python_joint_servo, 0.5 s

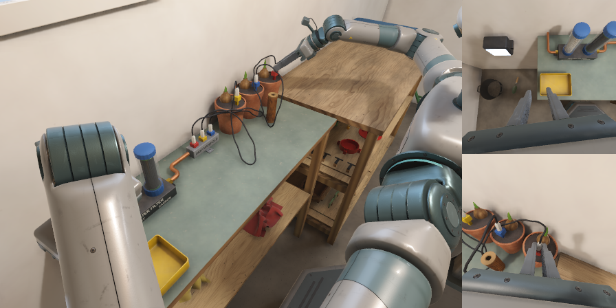R joints 81 73 -73 115 -111 57 -151, 681 -398 181, 71 20 -68, 28 -96 1, 13. L joints 136 90 -106 115 -87 102 -147, 455 565 249, 31 4 -95, 14 -99 0, 39. Torso joints 653. Base. Camera 123 639 691, 47 -60 -65, -79 -61 0
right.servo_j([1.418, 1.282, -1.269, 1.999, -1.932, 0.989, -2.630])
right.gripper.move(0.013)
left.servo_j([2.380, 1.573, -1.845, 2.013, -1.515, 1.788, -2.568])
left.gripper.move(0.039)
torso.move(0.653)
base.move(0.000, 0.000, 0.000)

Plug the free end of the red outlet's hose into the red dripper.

right.servo_j([1.417, 1.280, -1.269, 1.997, -1.932, 0.994, -2.630])
right.gripper.move(0.028)
left.servo_j([2.380, 1.575, -1.845, 2.015, -1.516, 1.787, -2.568])
